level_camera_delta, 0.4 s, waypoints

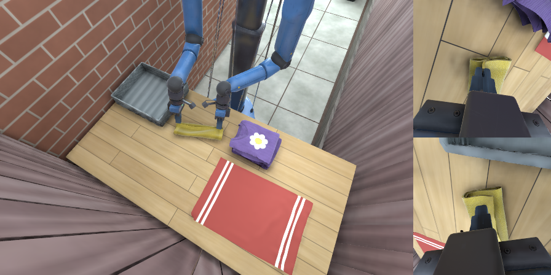R -181 907 516, -7 95 -31, 21 32 92, 0. L 41 940 494, -9 90 -43, -20 -44 -88, 3. Base. Camera 977, -3 91 41, 100 3 0

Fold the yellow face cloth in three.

R500500500 L501496500502500500527
